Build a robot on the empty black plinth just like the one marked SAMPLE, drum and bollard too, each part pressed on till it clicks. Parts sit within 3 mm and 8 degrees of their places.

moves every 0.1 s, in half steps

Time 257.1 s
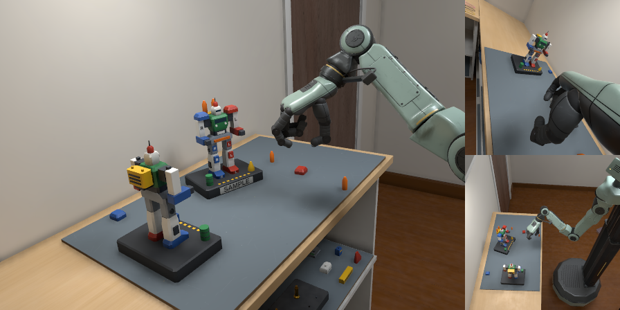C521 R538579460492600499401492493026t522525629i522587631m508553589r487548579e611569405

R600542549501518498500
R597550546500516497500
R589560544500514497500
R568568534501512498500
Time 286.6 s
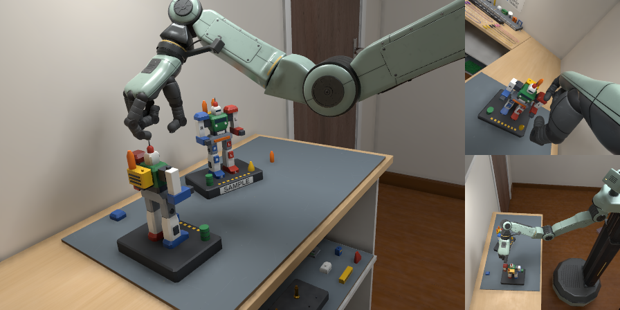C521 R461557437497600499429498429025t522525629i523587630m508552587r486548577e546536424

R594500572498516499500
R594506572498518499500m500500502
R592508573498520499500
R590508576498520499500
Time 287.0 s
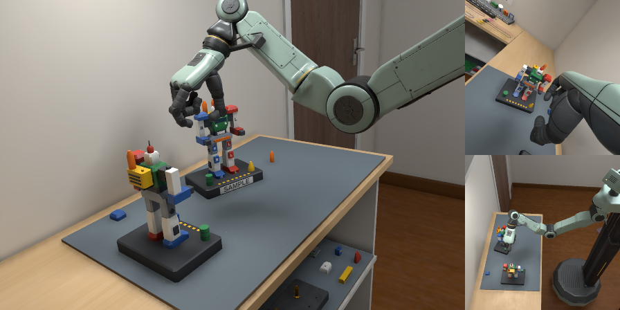C521 R481558454496600499420496441025t522525628i523587630m508552589r487548579e559548431

R586508578497522500500
R580508581499522502500
R575508588500522500500
R568506592500524497500
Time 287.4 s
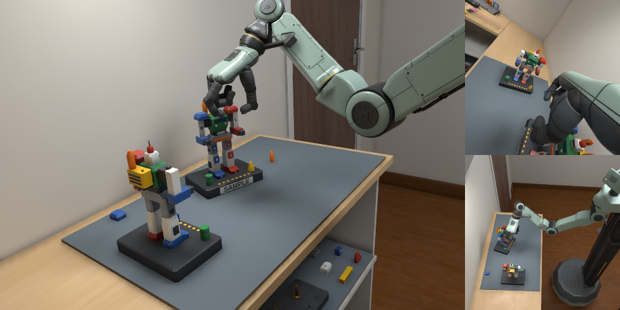C521 R498559473495600499411495455025t522525628i523587630m508552589r487548579e572553439

R562504597500524497500
R556500600498522499500
R551500601500522500500
R548500604500522500500
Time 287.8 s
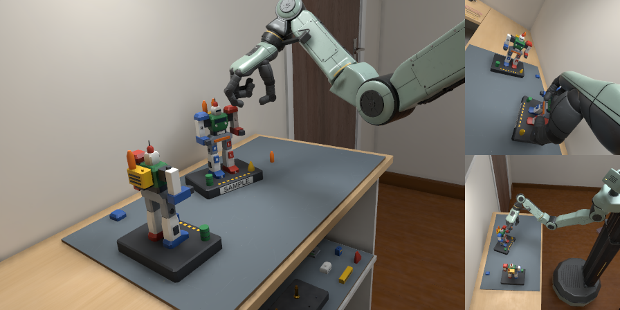C521 R509560492495600498405495470025t522525628i523587630m508552589r487548579e580551448

R545504604500522500500
R543510604502524501500
R538528601503524500500
R533546594503522500500
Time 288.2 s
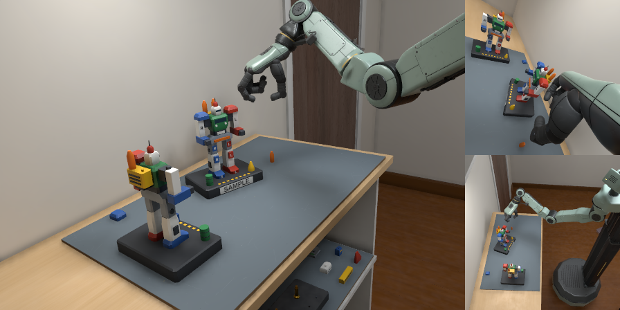C521 R519564518495600498401495489025t522525628i523587630m508552589r487548579e586545457

R528570579503522503500
R522590563503520503500
R513606540503516500500
R507610522504514501500
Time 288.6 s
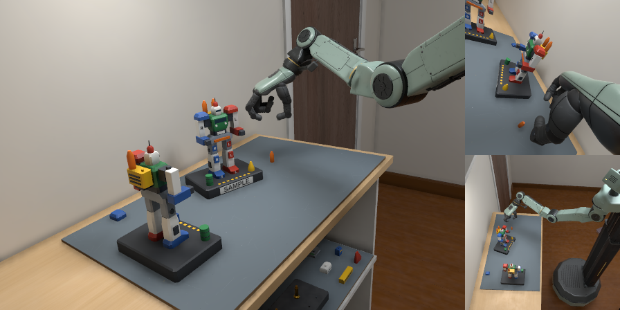C521 R523585531494600499400494503025t522525628i523587630m508552589r487548579e591545459

R502604507504510501500
R500590500503508500500
R497568497
R498548496502502501500
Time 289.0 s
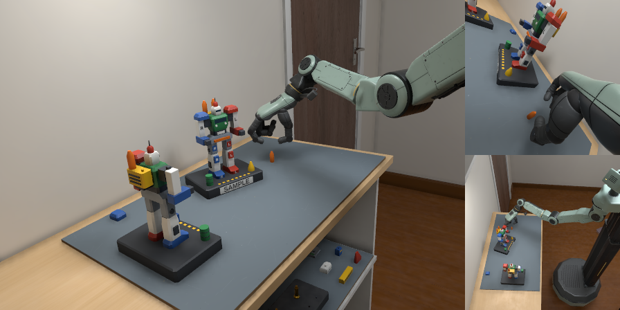C521 R523602531494600500400494508025t522525628i523587630m508552589r487548579e592550456

R497528497
R498514499
hold
hold
hold
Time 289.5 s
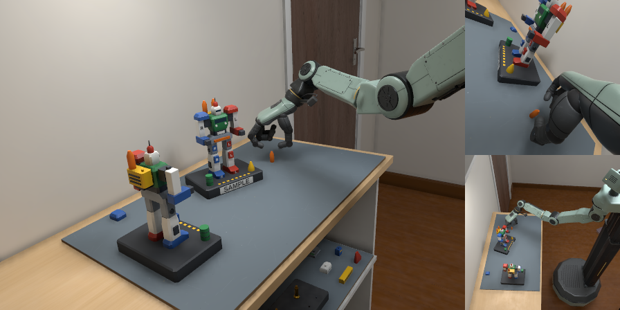C521 R523605531493600500401493508025t522525628i523587630m508552589r487548579e593551455

hold
hold
R500512497t500503500i500497500
R501526496502502501500t500505500i500495500
R501534496
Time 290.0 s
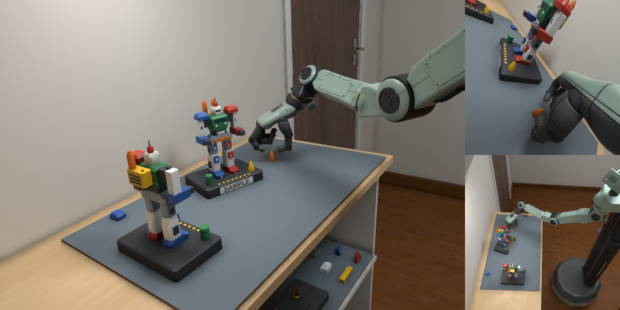C521 R523609530493600501401493509020t522528628i523583630m508552589r487548579e593552454

R498532499t500503500i500496500
R500524500t500502500i500496500
R500516500t500502500i500496500
Rt500503500i501496500
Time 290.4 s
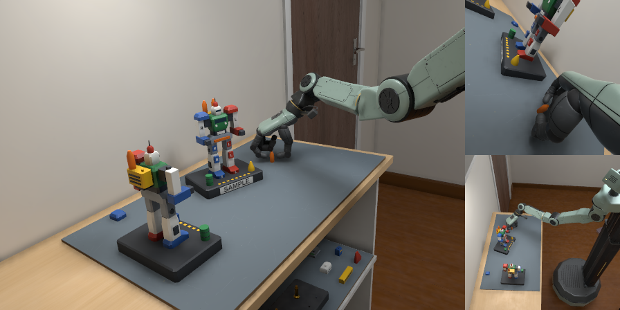C521 R523614530493600501401493509015t522532629i523579630m508552589r487548579e593552454

Rt500503500i501496500
R500500500t500503500i501496500
Rt500503500i500496500
Rt500504500i500496500
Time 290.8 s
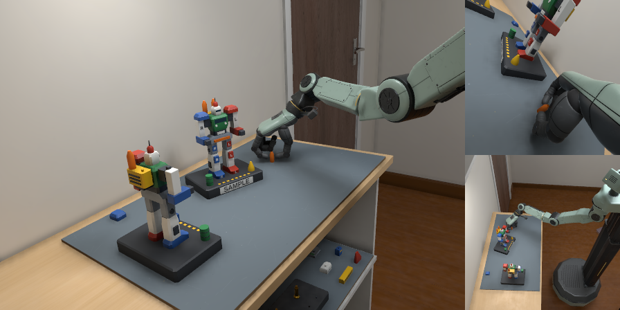C521 R523614530493600501401493509009t522535629i524574630m508552589r487548579e593552454

Ri500496500
Rt500503500i501496500
Rt500503500i501496500
Rt500503500i500496500
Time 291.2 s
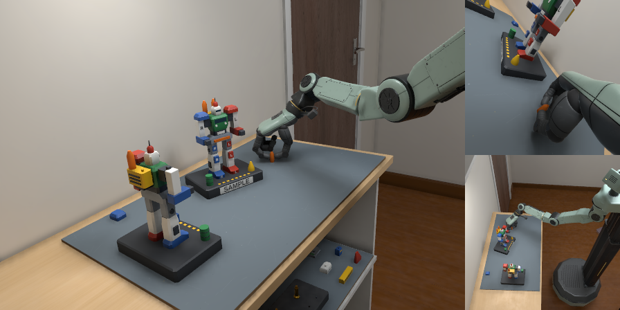C521 R523614530493600501401493509003t522539629i525569630m508552589r487548579e593552454

R500502500t500501499i500499499
Rt501505497i501495497m500500498r500500498
Rt501509495i502491495m500500496r500500496
Rt501510495i502490495
Rt501511496i502489495m500500496r500500497
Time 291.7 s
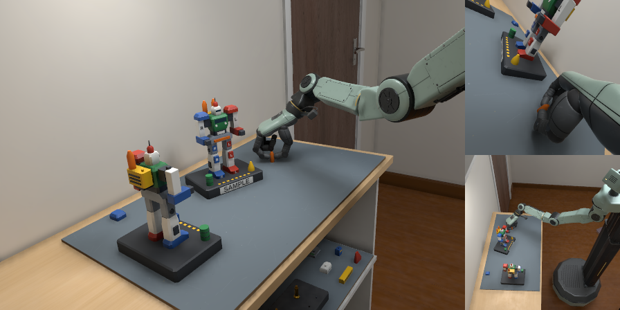C521 R523614531493600501401493509001t523540628i525568630m508552586r487548576e593552454

Rm500500496r500500497
R501490496m500500496r500500497
R500480487m500500496r500501497
R499470467500496500500t502511495m500500496r500501497
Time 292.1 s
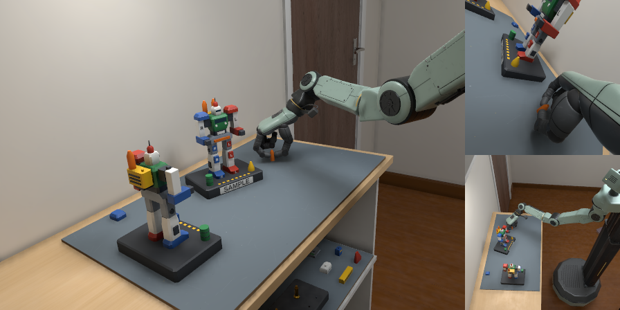C521 R523612529493600501401493509001t522540628i526567630m508552581r487549572e593554453

R498466446498494499500
R499462433498492499500m500501497r500501497
R499460423500492500500
R500460416500490500500
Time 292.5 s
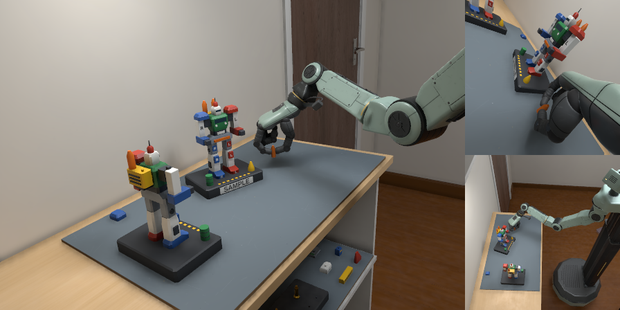C521 R523603516493600502400493504001t522540628i526567630m508553577r487550568e595564443

R498460407497488500500m500501499r500502499
R495458398496486499500
R494460393497484497500
R493460391498484499500
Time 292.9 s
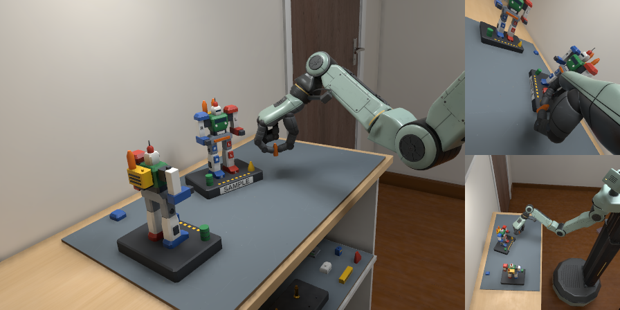C521 R523594494493600501400493494001t522540628i526567630m508554576r487552567e597572431

R490460392497484500500
R488460390497484500500
R484462392496482499500
R477460394496480499500
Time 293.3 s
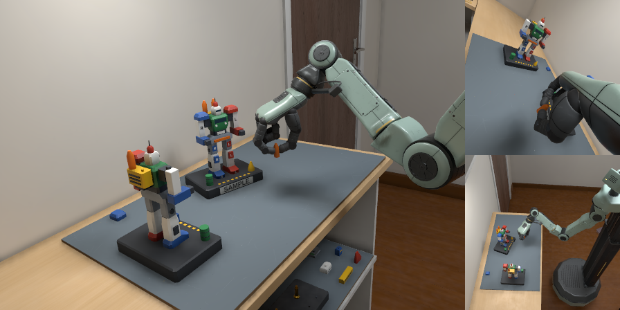C521 R521586472493600501402493484001t522540628i526567630m508554576r487552567e596577422

R466458401498480499500
R455458404498482499500
R442458411497482500500
R430456419497480500500
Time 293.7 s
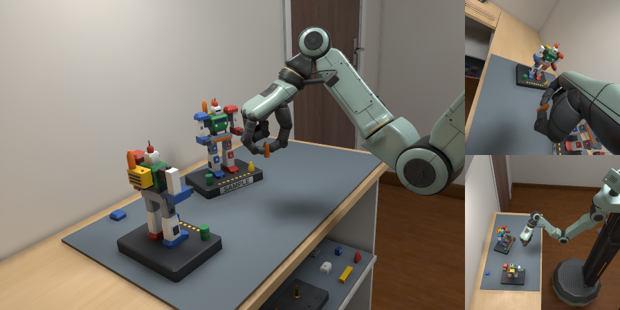C521 R511576448493600500405493469001t522540628i526567630m508554576r487552567e589577417

R419456429497482500500
R413458436497482500500
R409458441499484502500
R406458444499486502500
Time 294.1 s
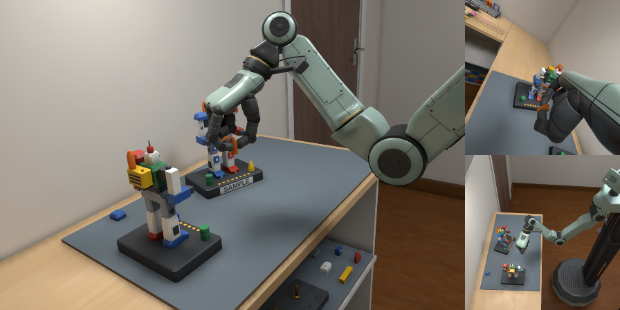C521 R495568435494600498410494457001t522540628i526567630m508554576r487552567e574569416

R406460444499486502500
R406462441499486502500
R407468439500488503500
R407476439500490503500
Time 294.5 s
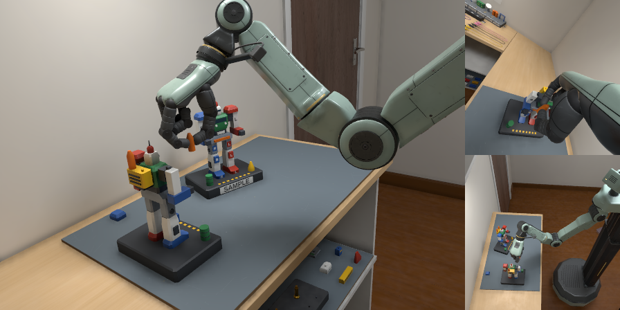C521 R475559422495600497415494448001t522540628i526567630m508554576r487552567e558558413

R412490443500492503500
R420504453500494503500t503511495
R438512468
R458516485500498503500
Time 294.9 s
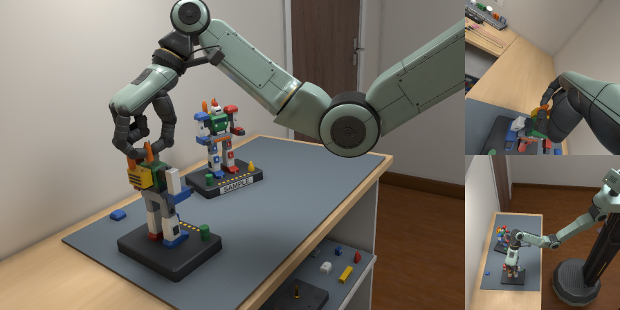C521 R457558410495600497418494443001t523540628i526567630m508554576r487552567e549550409

R480514496
R494508500
R499504502
hold
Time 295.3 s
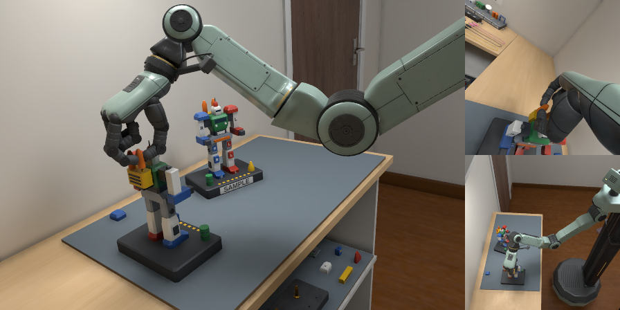C521 R453561408494600497419493442001t523540628i526567630m508554576r487552567e548549408

hold
hold
hold
R500500503499500504500
R502502504499500507500
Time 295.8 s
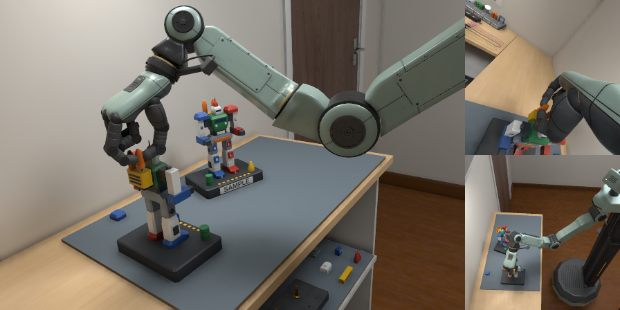C521 R453561409492600496419491442001t523540628i526567630m508554576r487552567e548550408

R502504504
R502506501
R500506500
R500508500
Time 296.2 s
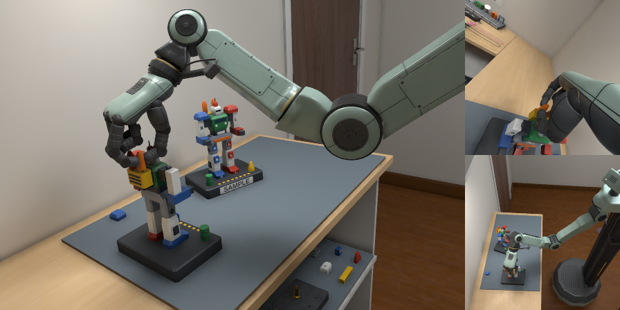C521 R453562409491600496419490442001t523540628i526567630m508554576r487552567e550551408

R500508500
R500508500
hold
hold
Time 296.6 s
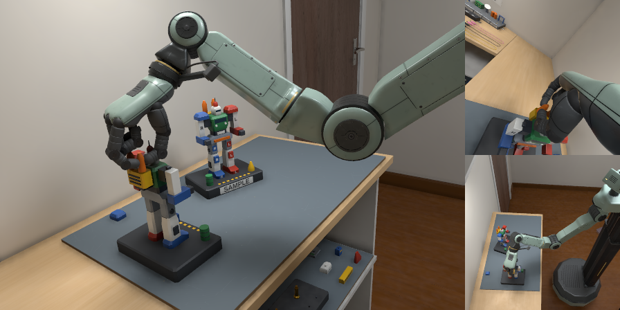C521 R453563409491599496419490442001t523540628i526567630m508554576r487552567e550552408

hold
R500510500506500500500t503513495i501488493
R501518498510500501500
R501522498508500499500
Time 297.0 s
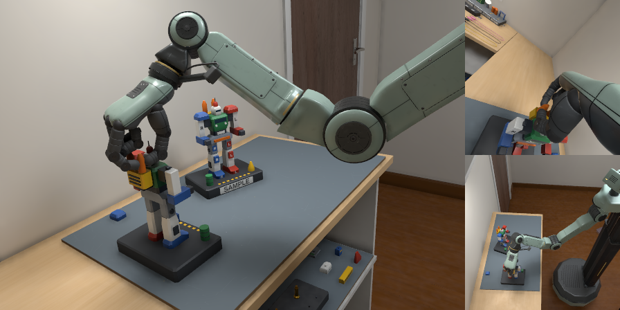C521 R453564409490599501419492442001t524540628i526567630m508554576r487552567e550552407

R500524500
R499524502501500498500
R500520503
R500512503497500497500
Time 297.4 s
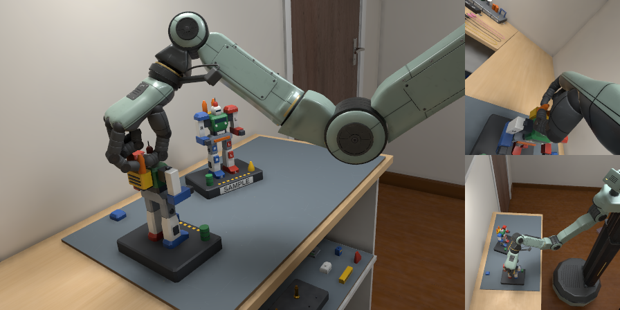C521 R453564409490599502419493442001t524540628i526568630m508554576r487552567e550553406

R499502504493500496500
R499498504491500498500
R500494503493500499500
R500494500
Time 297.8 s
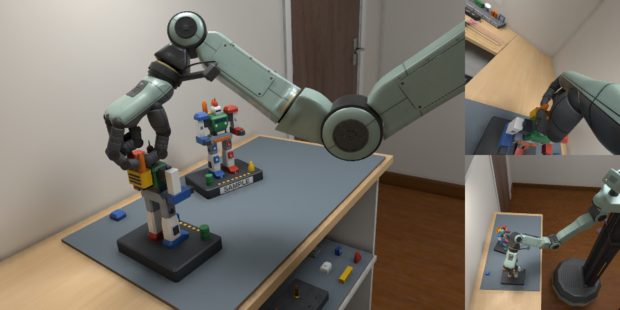C521 R453563409491600497419491442001t524540629i525568630m508554576r487552567e550552408

R500496500
hold
hold
R500496500t501507497i501493496
Rt500499500i500499500
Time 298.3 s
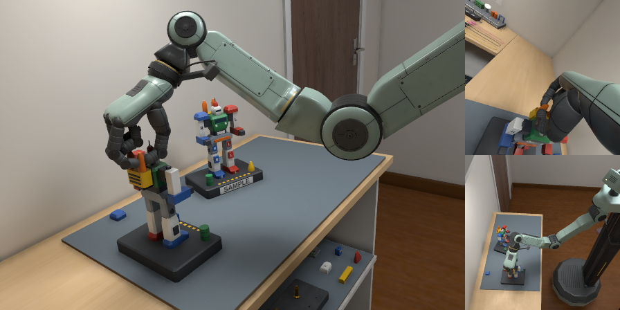C521 R453563409491600497419491442001t524540629i525567630m508554576r487552567e550551408

R501494498i500501500
R501492498
R500486500t500500499i500501499
R500476500t500499500i500501500
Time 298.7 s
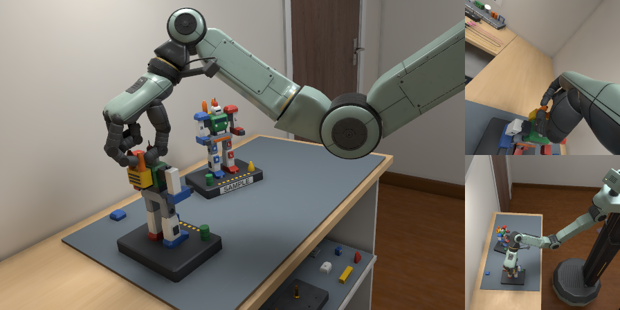C521 R453561409491600497419491442004t524538629i525569631m508554576r487552567e549551408

R500454500t500495500i499505500m500500501r500500501
R500436500t499492501i498510500m500499506r500498505
R500436500t499491502i498512500m500500507r500499506
R502452501t498490501i498512500m500500507r500499506
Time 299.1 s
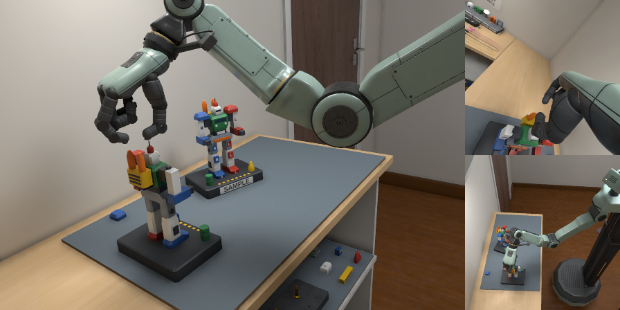C521 R453549409491600497419491442016t523531630i524579630m508553581r487551572e545545410

R500472500t498490502i498511500m500500506r500499506
R500486500t499494500m500499506r500498505
Rt500498498r500498504
hold
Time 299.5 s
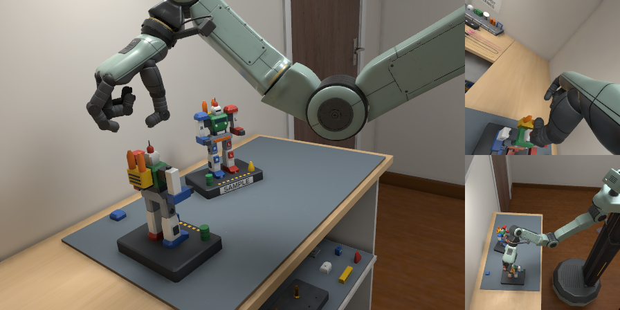C521 R453545409491600497419491442030t522522631i522589631m508553588r487549578e544543410

Rm500500501
hold
B501500500
B508500500
B520500500
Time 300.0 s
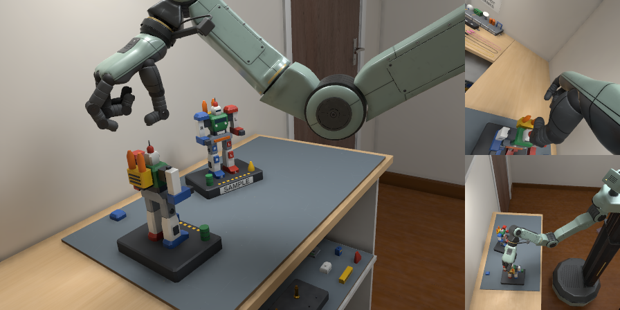C521 R452545410491600497419491442030t522522629i522590631m508553589r487548579e543543411

B534500500
B543500500
B548500501
B547500501
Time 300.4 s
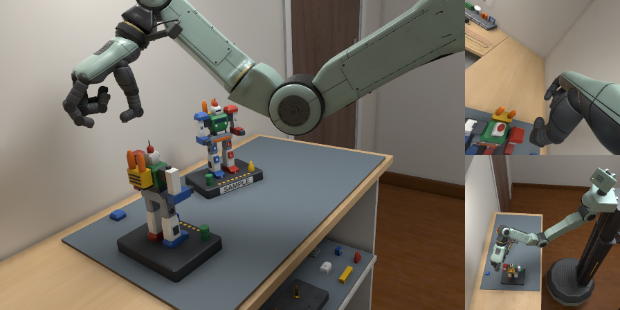C521 R435545423491600496419491442030t522522629i522590631m508553589r487548579e529543422

B541500500
B530500500
B517500500
hold
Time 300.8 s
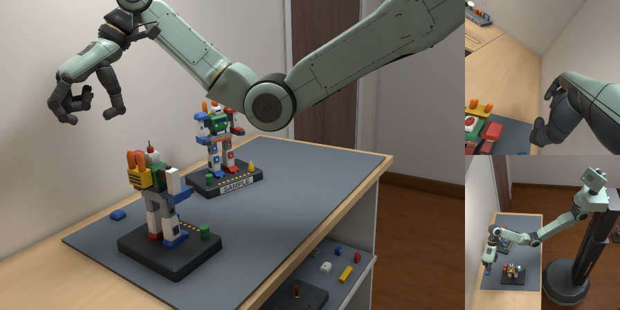C521 R426546430492600496419491442030t522522629i522590631m508553589r487548579e518543431

hold
hold
hold
hold
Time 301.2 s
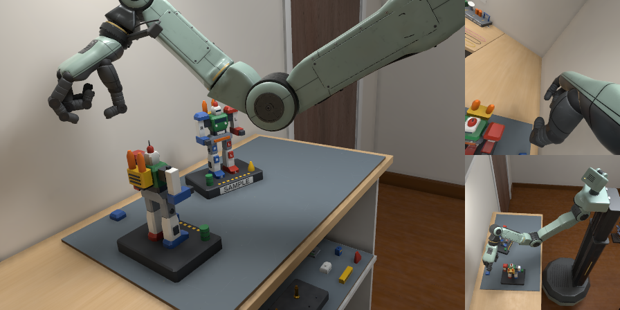C521 R427545429491600497419491442030t522522629i522590631m508553589r487548579e518543431

hold
hold
hold
hold
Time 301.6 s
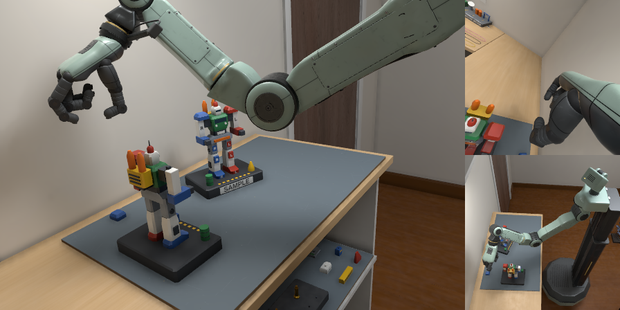C521 R427545429491600497419491442030t522522629i522590631m508553589r487548579e518543431

hold
R497506510502498501500
R494516519504496501500
R491542529507494504500
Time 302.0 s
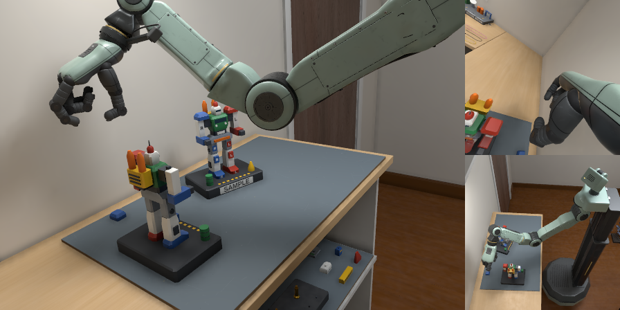C521 R426548432490600499420491440030t522522629i522590631m508553589r487548579e518543431

R487570536512492508500
R486588541516488509500
R488592539519486511500
R489592538520484514500
